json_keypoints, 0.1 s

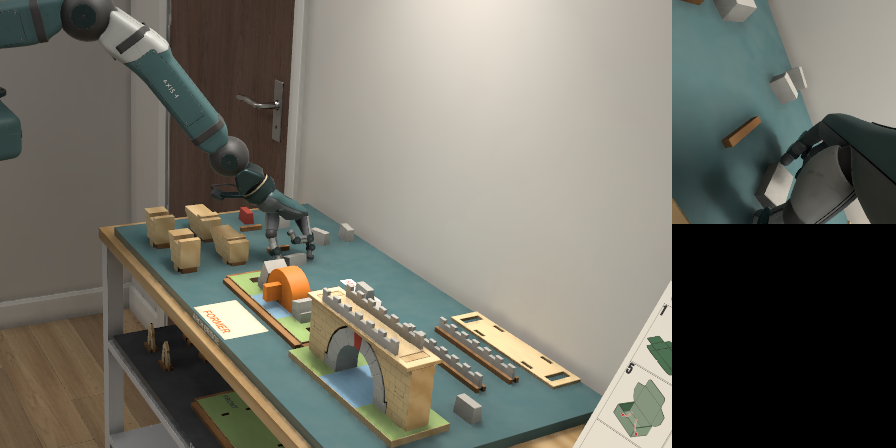R 351 655 34, 41 4 -91, -9 100 0, 37, tips 15 11 124, 15 83 126, 6 43 74. Base. Camera 1818 -202 732, -79 51 -35, 52 85 7
{"arm": {"points": [302.1, 650.7, 143.1, 353.7, 626.8, 33.6, 348.5, 683.6, 33.6], "thumb": [14.8, 10.9, 124.5], "index": [15.0, 82.5, 125.6], "middle": [5.7, 43.2, 73.8]}, "base": [0.0, 0.0, 0.000]}

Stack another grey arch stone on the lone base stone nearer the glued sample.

{"arm": {"points": [299.8, 648.8, 142.0, 353.7, 628.5, 33.4, 347.9, 681.4, 33.6], "thumb": [14.8, 15.9, 124.5], "index": [15.0, 78.5, 125.7], "middle": [5.7, 43.2, 73.9]}}
